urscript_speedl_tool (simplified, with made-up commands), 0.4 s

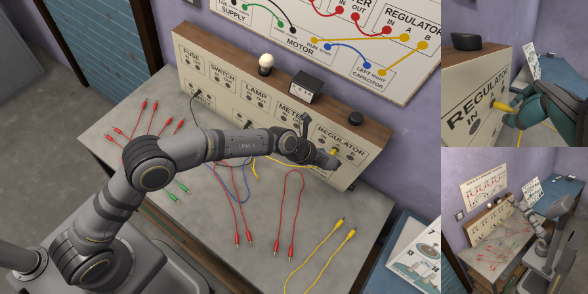R 302 747 401, 40 79 47, 76 0 -65, 10, tips 13 23 105, 13 56 105, 5 36 62. Base. Camera 1739, 0 86 51, 100 0 0

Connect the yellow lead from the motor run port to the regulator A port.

speedl(in_tool([-0.001, -0.001, -0.002, 0.00, 0.00, 0.00]), a=5)
rq_move(255)
set_thumb([0.000, 0.015, 0.000])
set_index([0.003, -0.012, 0.002])
set_middle([0.000, 0.000, 0.000])
set_base([0.000, 0.000, 0.000])
